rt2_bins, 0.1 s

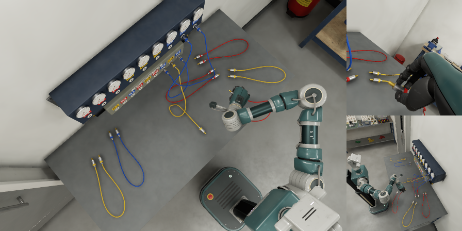R 525 -305 175, 24 -38 -89, 25 -87 43, 10, tips 14 27 124, 23 52 125, 2 51 124, -10 43 56, -22 41 51. Base. Camera 457 181 1322, 16 -15 -97, -69 -73 0

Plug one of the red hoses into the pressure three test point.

0 135 121 136 121 127 112 255 128 129 128 128 128 128 128 128 128 128 128 128 128 128 128 128 128 128
